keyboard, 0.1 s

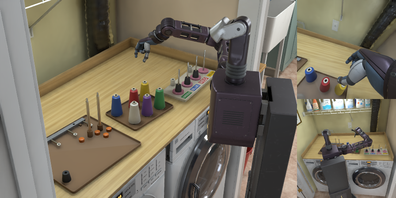R -39 805 1688, -29 93 -22, -64 -1 77, 29, tips 12 11 104, 12 68 105, 5 36 62, -8 34 56, -18 33 50. Base. Camera 1054, 0 52 85, 100 0 0

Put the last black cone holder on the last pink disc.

> a13 s20 q1
